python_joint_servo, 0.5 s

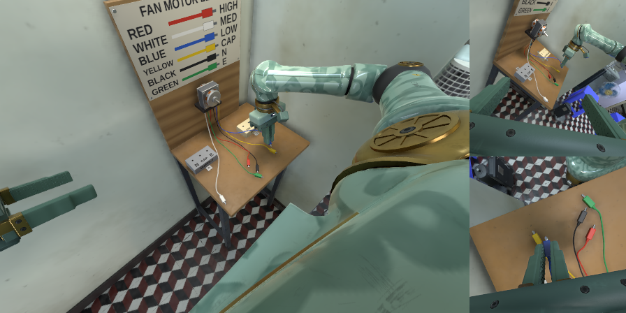R joints 49 75 -51 106 118 -114 72, 385 -435 85, -23 -1 -97, 13 99 -4, 10. L joints 41 29 -22 125 -120 86 -26, 446 42 285, 13 -92 -38, -88 -28 38, 110. Torso joints 254. Base. Camera 156 -51 557, 43 -42 -80, -69 -72 0
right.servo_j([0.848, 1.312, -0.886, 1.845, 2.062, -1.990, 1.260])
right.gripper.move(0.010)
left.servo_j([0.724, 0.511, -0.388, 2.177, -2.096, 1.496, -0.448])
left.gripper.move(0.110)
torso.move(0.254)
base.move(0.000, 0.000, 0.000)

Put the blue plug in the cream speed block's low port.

right.servo_j([0.730, 1.438, -0.813, 2.025, 1.682, -1.556, 1.228])
right.gripper.move(0.000)
left.servo_j([0.724, 0.512, -0.388, 2.178, -2.097, 1.496, -0.447])
